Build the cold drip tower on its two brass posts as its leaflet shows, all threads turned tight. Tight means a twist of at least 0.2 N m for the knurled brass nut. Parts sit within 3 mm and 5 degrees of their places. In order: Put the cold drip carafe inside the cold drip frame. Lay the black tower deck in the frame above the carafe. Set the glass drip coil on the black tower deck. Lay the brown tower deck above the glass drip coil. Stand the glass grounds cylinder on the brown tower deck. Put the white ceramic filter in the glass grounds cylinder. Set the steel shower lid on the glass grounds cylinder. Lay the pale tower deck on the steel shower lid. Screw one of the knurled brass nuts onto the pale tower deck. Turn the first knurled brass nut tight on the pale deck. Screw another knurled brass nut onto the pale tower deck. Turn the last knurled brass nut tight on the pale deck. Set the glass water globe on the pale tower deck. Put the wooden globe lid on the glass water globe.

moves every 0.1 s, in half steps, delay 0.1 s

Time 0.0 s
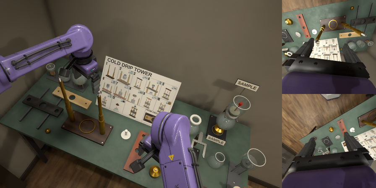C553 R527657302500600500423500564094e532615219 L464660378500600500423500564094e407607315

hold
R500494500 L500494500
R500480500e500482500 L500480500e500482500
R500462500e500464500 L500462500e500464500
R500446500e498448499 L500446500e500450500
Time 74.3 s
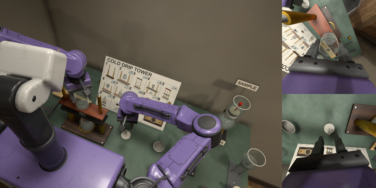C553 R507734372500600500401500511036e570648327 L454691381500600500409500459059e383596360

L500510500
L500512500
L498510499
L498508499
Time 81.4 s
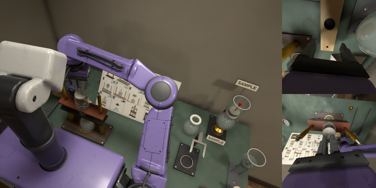C553 R455673381499600499401499512013e528619339 L439746422500600500544500590076e372653389

hold
hold
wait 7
R498502499
R499504497
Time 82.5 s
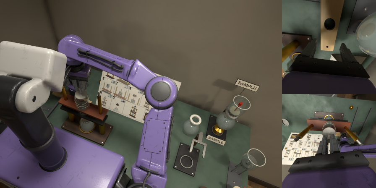C553 R455674382499600500401499512013e528619340 L439746422500600500544500590076e372653389

R499506497499500497500
R499508497
R498510496
R499510497
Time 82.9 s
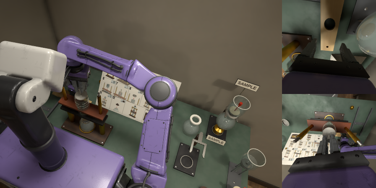C553 R455675381500600500401500512013e527619340 L439746422500600500544500590076e372653389

R499512497
R500512500
R500512500
R500512500
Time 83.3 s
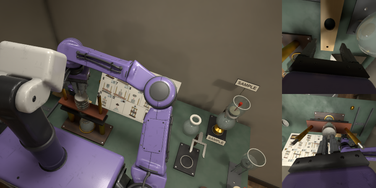C553 R454677381501600500401501512013e527619340 L439746422500600500544500590076e372653389

R501510498
R501508498
hold
hold
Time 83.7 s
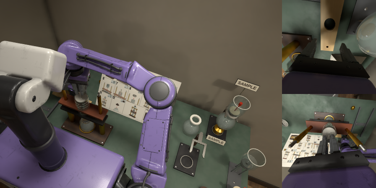C553 R454679381501600500401501512013e527620340 L439746422500600500544500590076e372653389

hold
R500506500
R500514500501500503500e508514507
R500534500e510522511
R500548500e509528512
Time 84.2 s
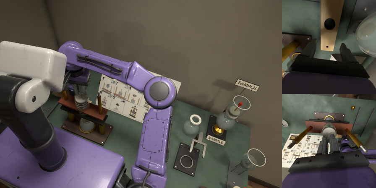C553 R454681381500600500401500512013e528621341 L439746422500600500544500590076e372653389

R500560500e504528514
R498556499e502528513
R500544500
R501528498
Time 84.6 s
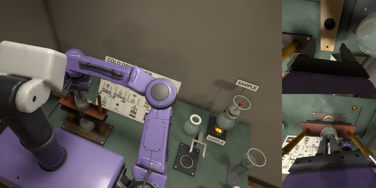C553 R454690381500600500401500512013e529626343 L439746422500600500544500590076e372652389

R500512500
R500504500
R500502500
hold
